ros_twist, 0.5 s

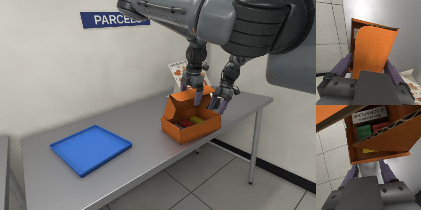R 470 -23 85, -6 50 -87, 99 12 0, 63. L 452 144 196, 23 3 -97, 97 13 23, 94. Base. Camera -260 565 490, 88 -32 -36, -37 -92 -9

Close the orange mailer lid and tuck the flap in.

right_twist: {linear: {x: 0.000, y: 0.000, z: 0.000}, angular: {x: 0.00, y: 0.00, z: 0.00}}
right_gripper: {position: 0.063}
left_twist: {linear: {x: -0.051, y: -0.006, z: -0.076}, angular: {x: -0.04, y: 0.21, z: 0.00}}
left_gripper: {position: 0.054}
cmd_vel: {linear: {x: 0.000, y: 0.000}, angular: {z: 0.000}}
